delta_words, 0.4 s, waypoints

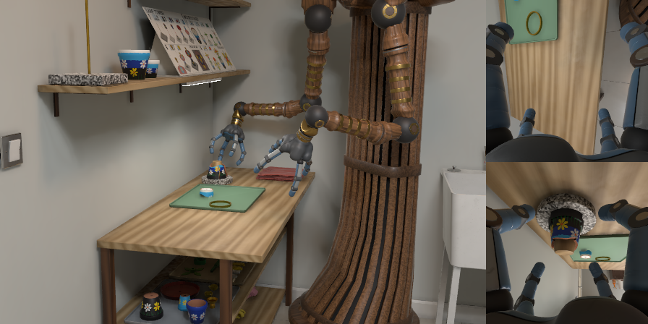R -87 538 3015, -28 83 -48, 40 -35 -84, 133, tips 0 -77 179, 76 0 179, 0 76 179, -76 0 179. L 153 446 2201, -38 79 48, 87 14 48, 195, tips 0 110 179, 110 0 179, 0 -110 179, -110 0 179. Base. Camera 1459, 0 18 98, 100 -1 0

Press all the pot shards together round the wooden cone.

R left 24 up 21 near 39 tipaway 21 ccw 21 tipright 2 open 6t500497500i504500500m500504500r496500500 L left 1 tipaway 0 B500500500
